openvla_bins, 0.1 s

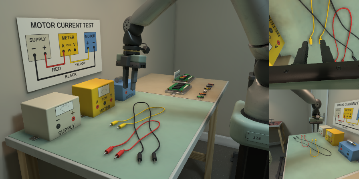R -21 -14 845, -7 98 17, 81 16 -57, 26. Base. Camera 363, -1 -96 -28

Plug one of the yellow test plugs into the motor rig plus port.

119 143 124 125 131 130 60 128 128 128
